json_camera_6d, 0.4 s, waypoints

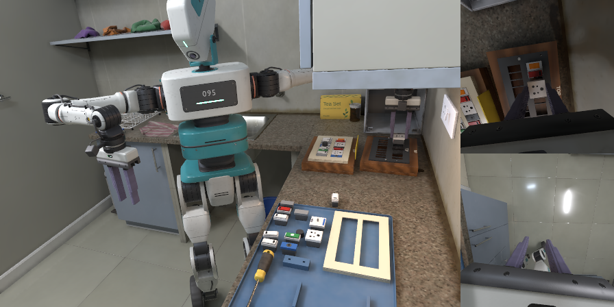R -313 136 1015, 11 91 40, -87 -11 49, 46. L 733 -80 1432, 11 91 39, 89 9 -44, 44. Base. Camera 666, -11 -91 -39
{"right": {"position": [-0.313, 0.136, 1.015], "rotation": [-0.489, 0.395, -0.778, -0.865, -0.109, 0.489], "gripper": 0.046}, "left": {"position": [0.733, -0.080, 1.432], "rotation": [0.440, -0.396, 0.806, 0.892, 0.086, -0.444], "gripper": 0.044}, "base": [0.000, 0.000, 0.000]}

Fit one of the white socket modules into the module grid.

{"right": {"position": [-0.313, 0.136, 1.015], "rotation": [-0.489, 0.395, -0.778, -0.865, -0.109, 0.489], "gripper": 0.046}, "left": {"position": [0.735, -0.063, 1.438], "rotation": [0.439, -0.396, 0.806, 0.892, 0.086, -0.444], "gripper": 0.034}, "base": [0.000, 0.000, 0.000]}
